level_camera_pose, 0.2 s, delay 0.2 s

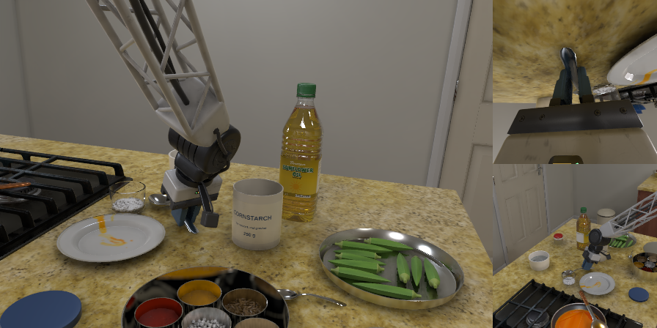R -110 352 769, -24 91 34, -81 0 -58, 14. Camera 376, 1 30 95, 100 -4 0
R473588442476591534419500442014

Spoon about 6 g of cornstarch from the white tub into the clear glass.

R475573440476591534419500441000
